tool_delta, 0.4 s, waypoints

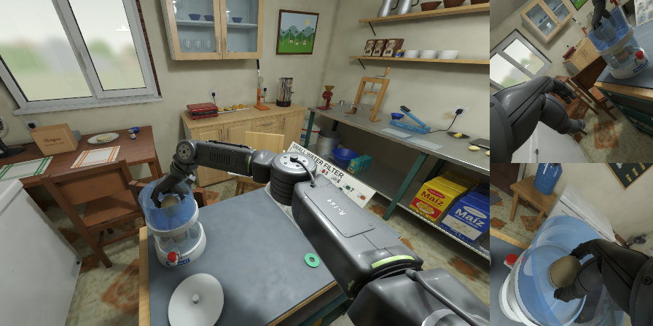R -242 428 435, 1 100 0, -99 1 -17, 61, tips 13 2 104, 20 76 105, 6 76 105, -9 34 54, -18 33 50. L -490 407 124, -1 95 31, 2 31 -95, 40, tips 12 -13 104, 20 -66 105, 5 -65 105, -9 -33 56, -18 -32 50. Base. Head -26 32. Camera 668, 0 53 85, 100 0 0

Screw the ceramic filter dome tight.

R502502500498500477501t500500500i500500500m500500500r500500502l500500500 L500500500500500502501t500500500i500500500m500500500r500500500l500500500 B500499500 E505500
